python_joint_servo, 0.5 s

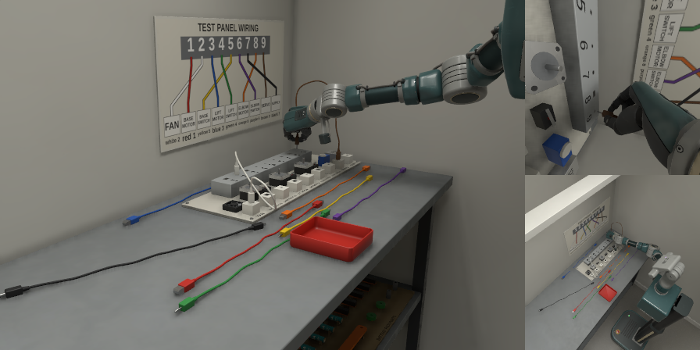R joints 45 46 -51 62 11 -34 -1, 712 -458 85, 32 -70 -64, 92 40 2, 0, tips 17 36 124, 16 58 125, 6 45 63, -10 43 56, -22 42 51. Torso joints 780. Base. Camera 13 854 399, 51 -81 -28, -85 -53 1
arm.servo_j([0.781, 0.797, -0.890, 1.081, 0.186, -0.586, -0.009])
arm.gripper.move(0.000)
arm.move_thumb(0.017, 0.036, 0.124)
arm.move_index(0.016, 0.058, 0.125)
arm.move_middle(0.006, 0.045, 0.063)
arm.move_ring(-0.010, 0.043, 0.056)
arm.move_little(-0.022, 0.042, 0.051)
torso.move(0.780)
base.move(0.000, 0.000, 0.000)

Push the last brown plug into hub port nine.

arm.servo_j([0.779, 0.772, -0.887, 1.046, 0.152, -0.580, 0.002])
arm.move_thumb(0.017, 0.047, 0.120)
arm.move_index(0.018, 0.046, 0.121)
arm.move_ring(-0.011, 0.042, 0.056)
arm.move_little(-0.022, 0.041, 0.051)
